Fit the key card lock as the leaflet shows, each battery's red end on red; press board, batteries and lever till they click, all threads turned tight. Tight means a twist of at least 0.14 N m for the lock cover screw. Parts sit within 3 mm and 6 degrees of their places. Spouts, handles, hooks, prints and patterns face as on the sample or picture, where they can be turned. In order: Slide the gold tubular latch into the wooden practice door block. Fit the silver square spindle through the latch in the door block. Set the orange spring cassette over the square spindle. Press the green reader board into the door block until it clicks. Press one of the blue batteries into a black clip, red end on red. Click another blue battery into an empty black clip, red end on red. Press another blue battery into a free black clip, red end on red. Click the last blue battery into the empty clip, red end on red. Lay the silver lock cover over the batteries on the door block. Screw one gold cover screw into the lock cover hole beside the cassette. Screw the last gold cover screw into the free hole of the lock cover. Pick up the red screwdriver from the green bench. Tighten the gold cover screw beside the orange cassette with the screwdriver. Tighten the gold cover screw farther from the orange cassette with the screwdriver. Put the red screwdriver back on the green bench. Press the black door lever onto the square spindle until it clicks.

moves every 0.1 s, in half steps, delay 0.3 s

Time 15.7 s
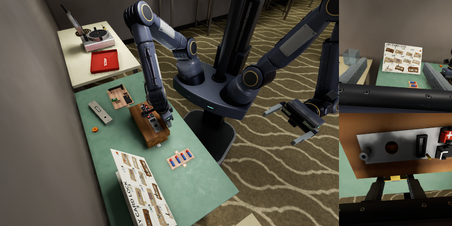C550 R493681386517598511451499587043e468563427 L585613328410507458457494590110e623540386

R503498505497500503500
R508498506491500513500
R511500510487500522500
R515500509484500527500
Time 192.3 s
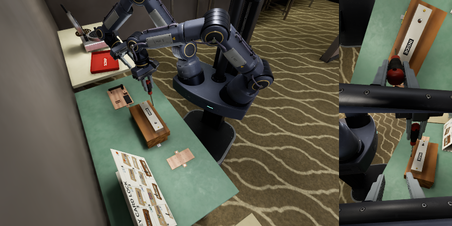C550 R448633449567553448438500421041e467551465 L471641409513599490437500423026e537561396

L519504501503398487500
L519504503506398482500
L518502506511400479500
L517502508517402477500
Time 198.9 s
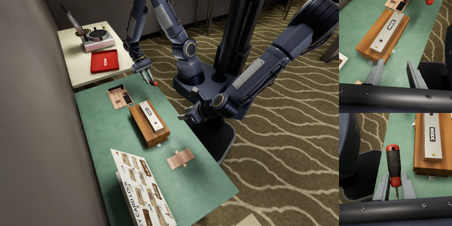C550 R468660446541574447421500438021e475546467 L512644367446572544563500577044e592545364

R483590554520514511500 L551534410489502489500
R491582536515512509500 L547532413489502489500
R496564518 L547532413491502490500
R500534506503502503500 L539526430494500493500
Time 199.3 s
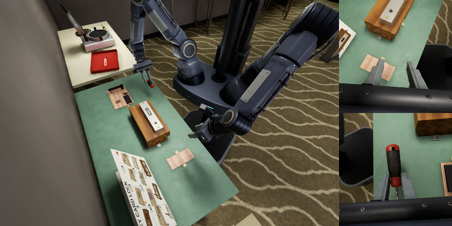C550 R463673462527585455414500449021e465553467 L522650350454580539564500577044e591547360

L529520447497500495500
R502500499 L516510473497500497500
L508504490
hold
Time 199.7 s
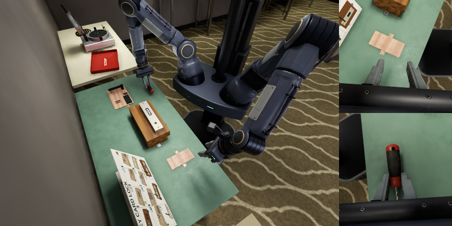C550 R461689468520590460411500455021e454562468 L531657332461585534566500576044e589552354

hold
hold
hold
hold
hold
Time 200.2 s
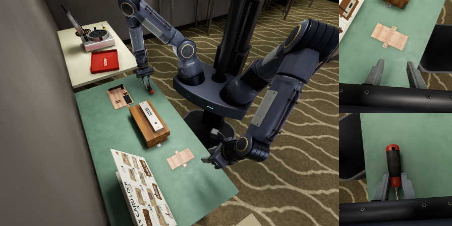C550 R461690468519590461411500455021e454563468 L534659327462587533565500576044e588553353

hold
R501500502500502500500
R501502502
R501506502
R501508502
R501510502
R502512501
R502512499
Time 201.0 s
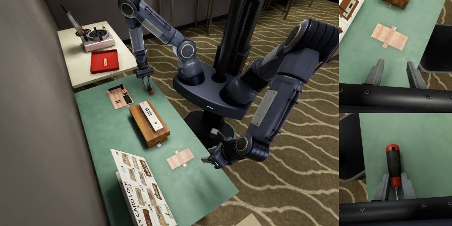C550 R461690468519590460410500456021e454563468 L534659327462587533565500576044e588553353

R502510499
R502498499
hold
hold
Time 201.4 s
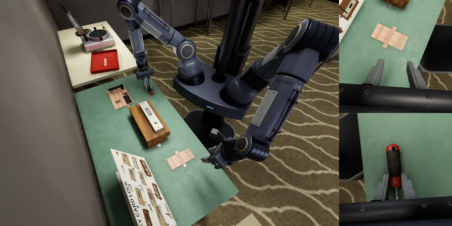C550 R461693468519590461410500456021e452566468 L534659327462587533565500576044e588553353

hold
hold
hold
R501498502500500500519
hold
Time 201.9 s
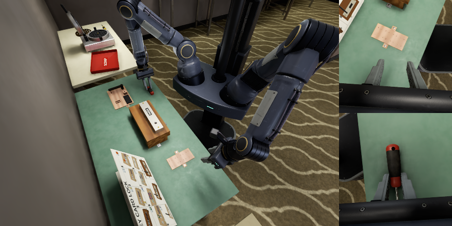C550 R461693468519590460410500456021e452565468 L534659327462587533565500576044e588553353

hold
R502500499
hold
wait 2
R502484499
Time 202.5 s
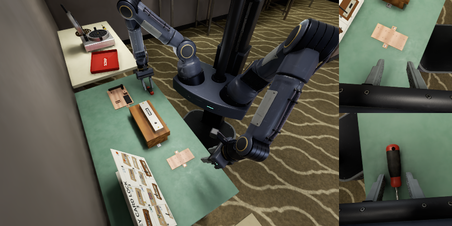C550 R461693468519590461410500456040e452565468 L534659327462587533565500576044e588553353

R500466500
R490444501500514500500
R478432502500532500500
R453434502502550501500
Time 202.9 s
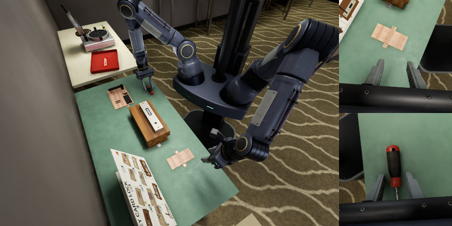C550 R461691468519590461410500456040e453565468 L534659327462587533565500576044e588553353

R428450502504564501500
R412470503504574501500
R408486506504576499500
R409498507504578499500
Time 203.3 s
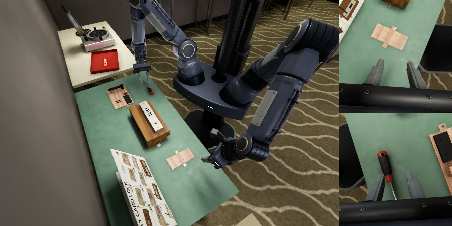C550 R456680468511590458403500475040e463554469 L534659327462587533565500576044e588553353

R407504508504576499500
R407510508504572499500
R409512507502566499500
R425512507502550501500e475524467
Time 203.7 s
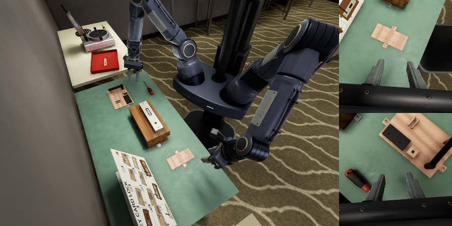C550 R437676469490592461404501527040e466552467 L534659327462587533565500576044e588553353

R450510507502530501500
R474506503500514500500
hold
hold
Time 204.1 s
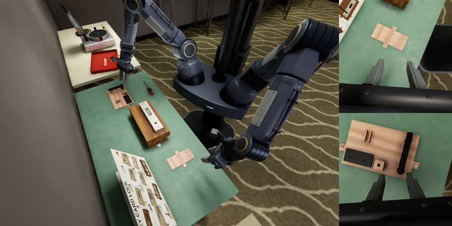C550 R418679471474593472427500569040e461556461 L534659327462587533565500576044e588553353

hold
R502514501501500502497
R501528502
R502538501
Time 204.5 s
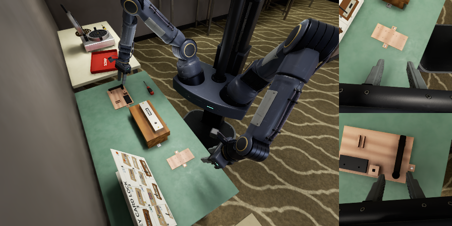C550 R415679471473593473430501572040e459558459 L534659327462587533565500576044e588553353

R502536501500502500500
R502524501
R500508500500500500500
hold
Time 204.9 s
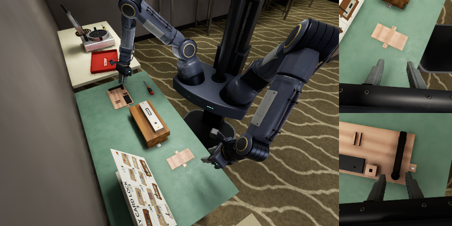C550 R415685471473592473430500572037e456561460 L534659327462587533565500576044e588553353

hold
R502498501
hold
hold
R502498501500500500463
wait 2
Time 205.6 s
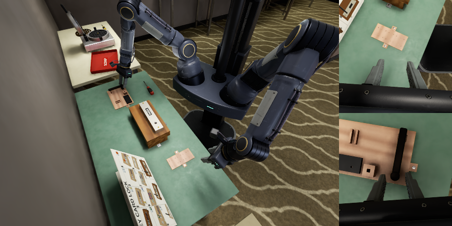C550 R415688471473593474431500572037e454563460 L534659327462587533565500576044e588553353

hold
hold
hold
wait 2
R502490499
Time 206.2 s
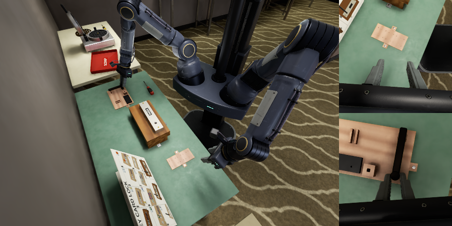C550 R415688471473593474430500572016e454563460 L534659327462587533565500576044e588553353

R502474499
R506450492
R513424480
R526412464
R536412449
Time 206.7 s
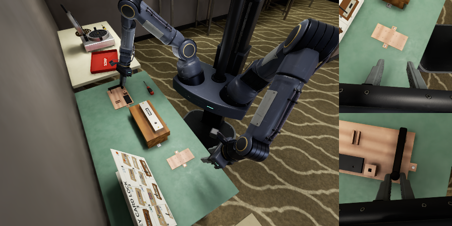C550 R415684471473593474431500572016e455562460 L534659327462587533565500576044e588553353

R546426438
R551438429
R551452429
R548460430
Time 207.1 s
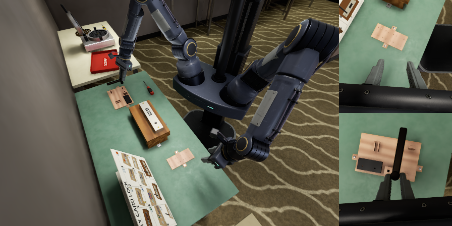C550 R420670464473593474431500572016e471548461 L534659327462587533565500576044e588553353

R547468434
R550472429
R554474424
R559476416
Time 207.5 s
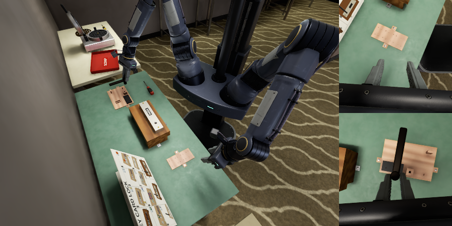C550 R430659450473593474431500572016e489539464 L534659327462587533565500576044e588553353

R560478414
R563480409
R563486411
R563490411
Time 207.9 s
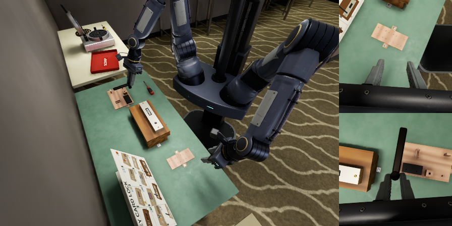C550 R442654433473593474431500572016e501536458 L534659327462587533565500576044e588553353

R565492410
R565496408
R565500408
R563506411
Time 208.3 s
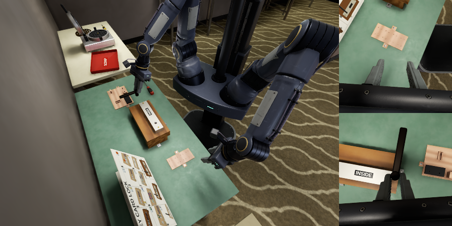C550 R455651414473593474431500572016e518537444 L534659327462587533565500576044e588553353

R562510413
R561518416
R557526419
R547532436
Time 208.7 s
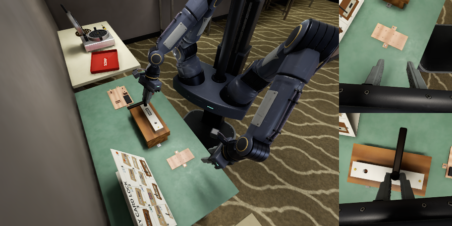C550 R468652395473593474431500572016e536543432 L534659327462587533565500576044e588553353

R529532461
R510524485
R501510498
hold
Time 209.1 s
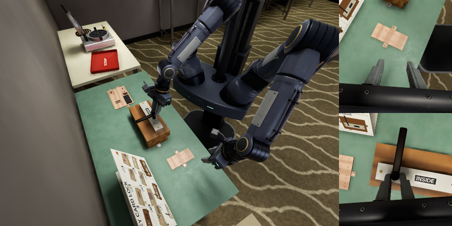C550 R479658380473593474431500572016e548552423 L534659327462586533565500576044e588553353

hold
hold
hold
hold
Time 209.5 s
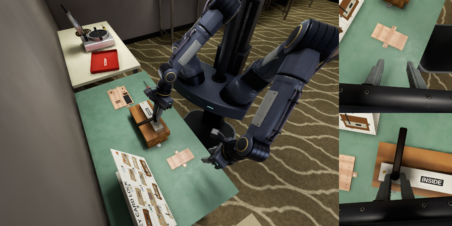C550 R479660378473593474431500572016e547554421 L534659327462586533565500576044e588553353

R497500503
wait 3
R501502504
R501506504498500501500
R501510504
R501514504
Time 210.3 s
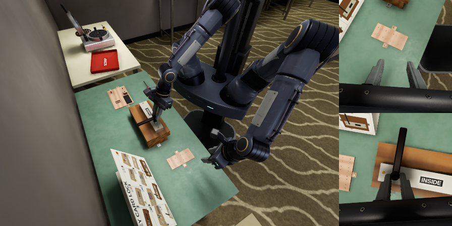C550 R479660378473593474430500572016e547553421 L534659327462586533565500576044e588553353

R501516504
R499516504
R499514504
R499514502
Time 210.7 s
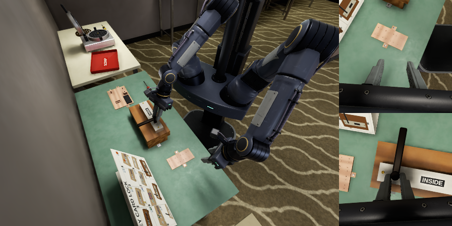C550 R479663379473592473430500572016e545553420 L534659327462586533565500576044e588553353

R501520504
R501526504
R501528504
hold
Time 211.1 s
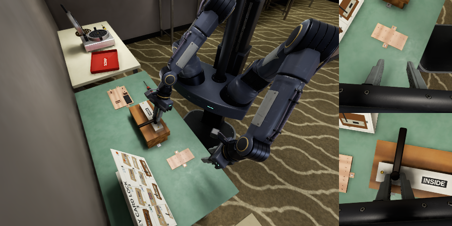C550 R479665379472592472430501572016e542552419 L534659327462586533565500576044e588553353

R499520504
R499514504
R499508504
R499504504
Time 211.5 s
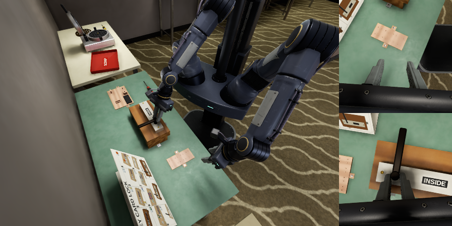C550 R479665379471591471431501572016e541552419 L534659327462586533565500576044e588553353

hold
hold
R501498502500500500500
hold
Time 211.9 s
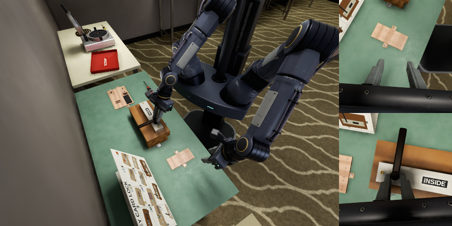C550 R479665379471592472431500572016e542553419 L534659327462586533565500576044e588553353

hold
hold
R499498502500500500529
hold
hold
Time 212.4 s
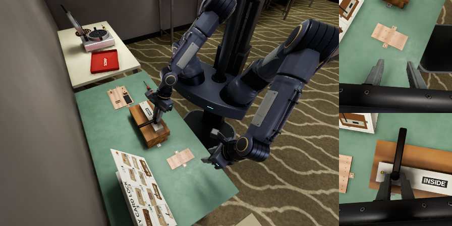C550 R479665379472592473431500572016e543553419 L534659327462586533565500576044e588553353

hold
hold
hold
hold
R501490504499498498500
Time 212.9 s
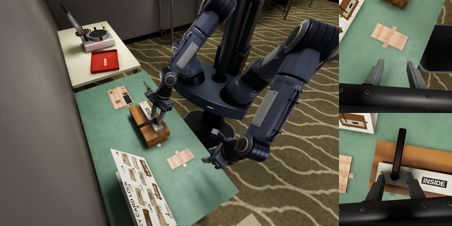C550 R479665379472592473431500572042e543553419 L534659327462586533565500576044e588553353

R501476504499496498500
R501454504498484501500
R501432504497470503500
R501422512495460503500
R503426518493456506500
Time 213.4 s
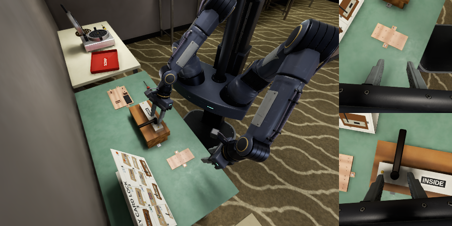C550 R479662379473592472430501571045e543552421 L534659327462586533565500576044e588553353

R501432529493452506500
R502442539493452504500
R503456557492454502500
R503474567492458502500
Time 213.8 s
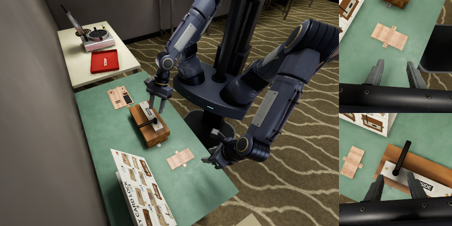C550 R480650380478591464416501554045e539542437 L534659327462586533565500576044e588553353

R504490561494468502500
R503502545496480501500
R502504524
hold
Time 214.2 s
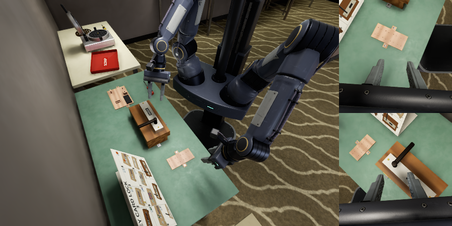C550 R480639391491588453402500520045e526534461 L534659327462586533565500576044e588553353

R501498504501500502500
hold
hold
hold
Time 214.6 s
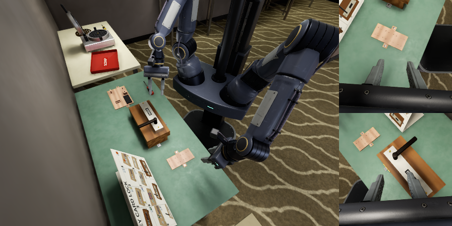C550 R481639397495587450401500511045e521534469 L534659327462586533565500576044e588553353

hold
hold
hold
hold
